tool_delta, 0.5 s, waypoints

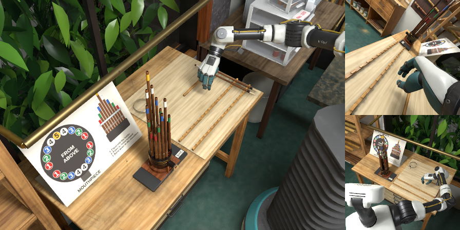R 166 1048 1069, -7 99 -13, -46 -15 -87, 13, tips 15 32 124, 24 61 125, 6 61 125, -10 40 66, -21 39 60. Base. Camera 1136, 0 76 65, 100 0 0

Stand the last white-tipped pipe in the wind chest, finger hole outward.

R501501500500500500500t500500500m500500501r500500499l500500500 B533417397
